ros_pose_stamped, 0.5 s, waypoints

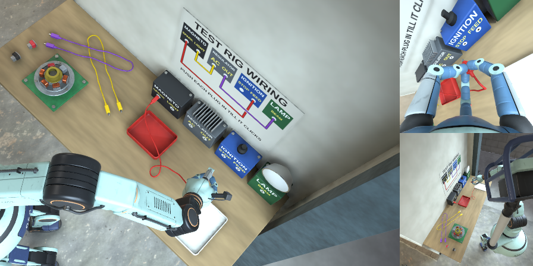R 622 82 130, 44 63 -64, -26 -59 -76, 3, tips 0 -5 140, 11 3 143, -11 4 142. Base. Camera 361 -276 1476, 16 34 -92, 99 -4 16
pose: {position: {x: 0.6220, y: 0.0817, z: 0.1296}, orientation: {x: -0.879, y: 0.216, z: -0.150, w: 0.397}}
gripper: {position: 0.0031}
thumb: {thumb_x: 0.0000, thumb_y: -0.0053, thumb_z: 0.1401}
index: {index_x: 0.0112, index_y: 0.0027, index_z: 0.1429}
middle: {middle_x: -0.0113, middle_y: 0.0036, middle_z: 0.1424}
base: {forward: 0.0000, left: 0.0000, turn_left: 0.000}

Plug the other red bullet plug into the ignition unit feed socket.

pose: {position: {x: 0.6871, y: 0.0826, z: 0.0787}, orientation: {x: -0.835, y: 0.327, z: -0.165, w: 0.411}}
gripper: {position: 0.0165}
thumb: {thumb_x: 0.0010, thumb_y: 0.0017, thumb_z: 0.1361}
index: {index_x: -0.0248, index_y: -0.0073, index_z: 0.1109}
middle: {middle_x: 0.0198, middle_y: -0.0065, middle_z: 0.1183}
base: {forward: -0.0007, left: 0.0004, turn_left: 0.000}
